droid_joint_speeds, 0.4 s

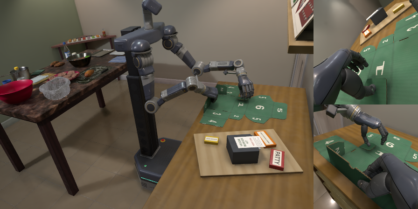R joints 27 14 -34 106 40 -76 5, 462 -42 50, -9 51 -86, 94 32 9, 0, tips 21 36 123, 21 48 125, 5 43 123, -11 42 119, -28 49 110. L joints 5 49 -13 48 63 -68 -68, 652 34 40, 16 -34 -93, -40 84 -38, 48, tips 17 -16 124, 21 -79 125, 4 -80 125, -12 -80 122, -27 -82 109. Torso joints 600. Base. Camera 780 -1333 752, -44 76 -48, 89 44 -11

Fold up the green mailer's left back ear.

[0.00, 0.00, 0.00, 0.00, 0.00, 0.00, 0.00, 1.00, 0.000, 0.000, 0.000, 0.000, 0.000, 0.000, 0.000, 0.000, 0.000, 0.000, 0.000, 0.000, 0.000, 0.000, 0.000, 0.04, 0.04, 0.01, 0.00, 0.04, -0.10, -0.03, 0.57, -0.006, -0.009, 0.000, 0.000, 0.010, 0.000, 0.000, 0.010, 0.000, 0.000, 0.010, 0.000, 0.000, 0.011, 0.000, 0.000, 0.000, 0.000, 0.000]
